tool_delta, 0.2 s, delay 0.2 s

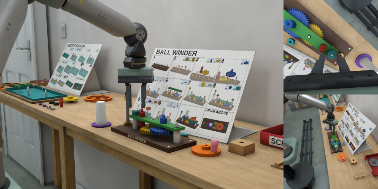R -20 232 1132, 0 100 0, -99 0 15, 34. Base. Camera 328, 0 17 98, 100 1 0

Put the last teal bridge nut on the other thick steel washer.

R508465478500500433502
